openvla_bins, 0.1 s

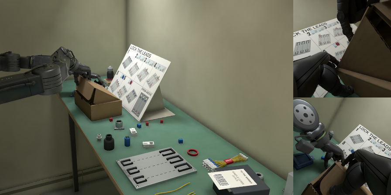R -307 -83 1471, 3 81 59, 68 -45 58, 38, tips 13 3 104, 13 71 105, 5 37 62, -8 34 56, -18 33 50. L -252 -39 1567, 34 94 6, -93 33 16, 35, tips 13 -7 105, 12 -74 105, 6 -37 62, -8 -34 55, -18 -33 50. Base. Camera 593, 3 -93 -36

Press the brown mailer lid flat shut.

128 128 128 128 128 128 73 129 125 128 128 124 127 128 127 127 128 128 128 128 128 128 128 128 128 128 128 128 99 128 128 128 128 129 128 128 128 128 128 128 128 128 128 128 128 128 128
